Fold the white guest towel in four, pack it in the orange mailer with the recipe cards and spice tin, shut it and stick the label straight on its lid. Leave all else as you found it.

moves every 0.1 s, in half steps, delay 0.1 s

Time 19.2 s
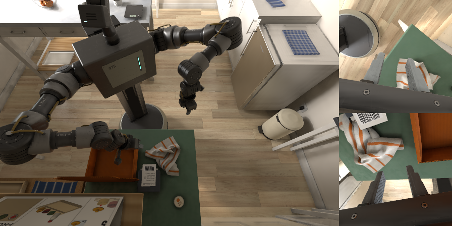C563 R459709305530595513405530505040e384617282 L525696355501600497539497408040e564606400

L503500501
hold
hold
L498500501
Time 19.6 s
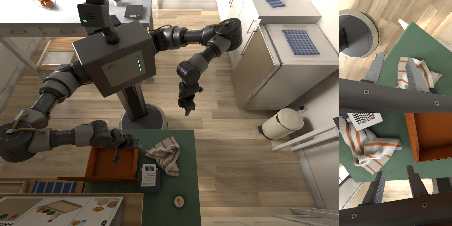C563 R459709305529595512404528507040e383618284 L525696354501600497537497407040e564606398

hold
hold
hold
R463474506513506499500e447482505 L497506495 B500500500
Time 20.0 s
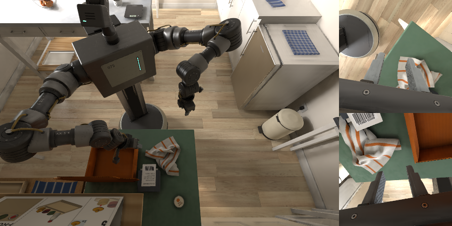C563 R458709305529595512404528507040e383618284 L524696354501600497537497407040e564606398

R425448513524514495500e392466515 L493512490
R404432516531516490500e356464528 L485514487
R403432519533514487500e348476538 L482512486
R408428521535512481500e341496548 L489514485
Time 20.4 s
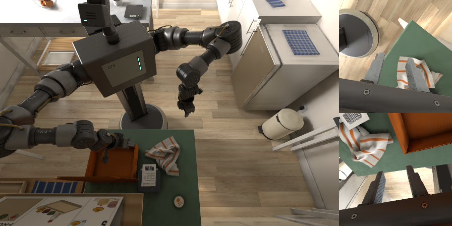C563 R444699308535591524407531519040e358611289 L522699352501600497537497407040e562608394

R415426522536512479500e335526553 L494516487500498500500
R415424522537510476500 L492516488
R413424521538508473500 L490514487
R412422519538508469500 L489514485
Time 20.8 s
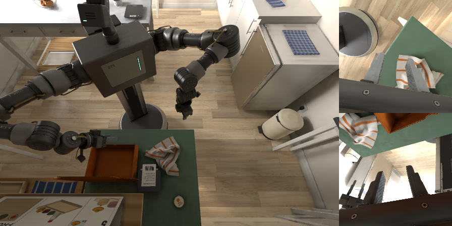C563 R427684312551576541415538535040e325620301 L521702350501600497538497408040e561610391

R414420518539508466500 L490514487
R416418519540506463500 L490516489
R418418519539502462500 L492516488
R417416517539500462500 L493516486
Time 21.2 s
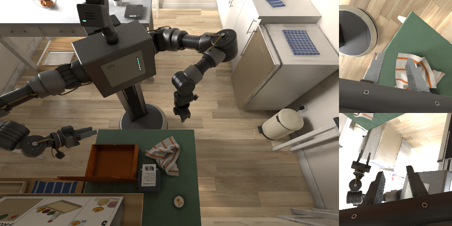C563 R409668316569548554427546551040e303645318 L518705347501600497538497408040e559613387

R415418511539498462500 L491514486
R411418509542494463500e477596559 L490516487500498500500
R412418506540486463500e489580547 L490516487
R424426503536476468500 L491516486
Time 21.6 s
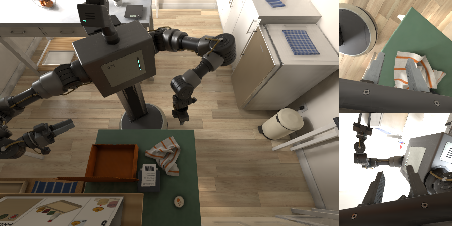C563 R394653317576517563438548562040e298662328 L517707344501600497538497408040e558614384

R443440500530466475500 L492516488
R478458501520460486500 L494512487
R511474506508460494500 L495512489
R532482512502462499500 L495510489
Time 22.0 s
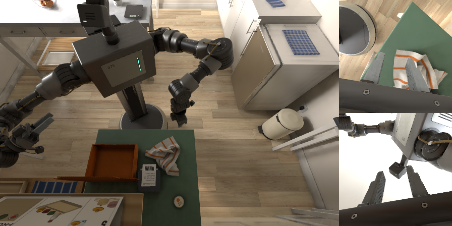C563 R383640318559490580432546557040e303673324 L515711341501600497539497408040e556617381

R546486518497468504500 L494510492
R557490522495474504500 L493508494
R562490524494478505500 L495508494
R567494526494480505500 L494510492
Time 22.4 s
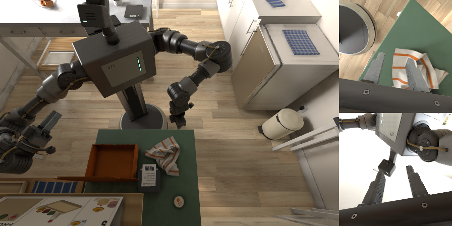C563 R393637322541493591420546539040e314672310 L513713340501600497539497408040e554619378

R572496526492482506500 L493512490
R576498526491482509500 L493512490
R586502528487482510500 L493512490500498500500
R598506529483484510500 L492512488
